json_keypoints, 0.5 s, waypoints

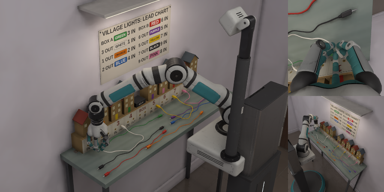R 525 452 919, -1 -2 -100, 96 28 -2, 19, tips 0 -16 146, 15 -5 147, 12 14 147, -11 14 147, -15 -5 147. Base. Camera -800 1597 2229, 58 -64 -50, -74 -67 1
{"arm": {"points": [526.6, 454.8, 1039.0, 506.7, 447.1, 919.4, 543.8, 457.8, 918.8], "thumb": [0.0, -16.4, 146.4], "index": [14.9, -4.6, 146.6], "middle": [11.5, 13.5, 147.3], "ring": [-11.5, 13.6, 147.0], "little": [-14.9, -4.9, 146.5]}, "base": [0.0, 0.0, 0.000]}

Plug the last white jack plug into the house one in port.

{"arm": {"points": [537.5, 460.3, 1021.0, 527.7, 460.2, 900.9, 551.1, 460.8, 901.2], "thumb": [0.0, -16.5, 146.4], "index": [15.8, -4.8, 147.1], "middle": [-1.6, 10.3, 142.2], "ring": [1.6, 10.4, 142.3], "little": [-15.2, -5.0, 146.7]}}
